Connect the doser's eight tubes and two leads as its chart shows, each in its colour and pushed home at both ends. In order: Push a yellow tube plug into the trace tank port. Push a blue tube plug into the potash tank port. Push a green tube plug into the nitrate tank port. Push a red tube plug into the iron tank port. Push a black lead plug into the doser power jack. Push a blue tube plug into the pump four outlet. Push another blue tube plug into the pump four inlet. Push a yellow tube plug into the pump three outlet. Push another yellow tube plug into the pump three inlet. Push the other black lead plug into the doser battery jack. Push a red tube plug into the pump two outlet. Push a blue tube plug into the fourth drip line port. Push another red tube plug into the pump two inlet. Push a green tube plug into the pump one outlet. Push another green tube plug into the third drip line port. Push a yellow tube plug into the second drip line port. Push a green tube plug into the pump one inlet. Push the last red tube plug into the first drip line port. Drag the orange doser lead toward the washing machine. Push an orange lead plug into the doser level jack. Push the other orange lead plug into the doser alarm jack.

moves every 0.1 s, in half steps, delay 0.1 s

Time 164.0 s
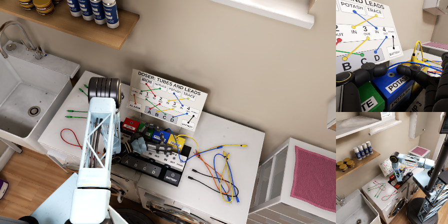C562 R503820391589500546546501411021t500477657i530615665m500521660r470619662e449707380

hold
Rt500501500r500503497
Rm500499500
R495498497
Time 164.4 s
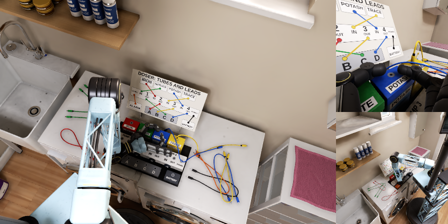C562 R503820391589500546546501411022t500477658i530625657m500521660r470623659e449707380

R483494490m500499500r500504496e460498498
R466484483e437484497
R451460477e439464494
R453438474499496502500
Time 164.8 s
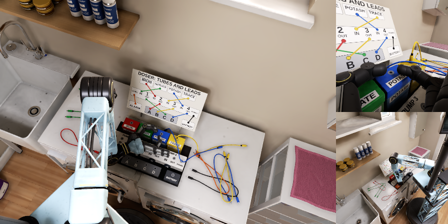C562 R498818389589500546546500411020t500477657i530625657m500520660r470622660e442706379

R475420470494484510500
R500416468490474517500
R540442465487468520500e495412481
R573474463485466519500e473456487
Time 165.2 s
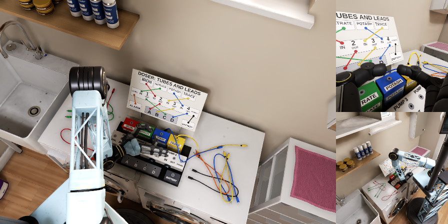C562 R494802382581511557558501418020t500477657i530625657m500520660r470622659e438687377

R585490463483466518500t500501501m500498500r500503497e464490494
R579494464482470515500t500501500m500498499r500502498e484506500
R577496465482474513500t500503498i500497503m500494497r500500499e529508505
R575496468482474513500t500500499i500500499m500499500r500503497e563506505
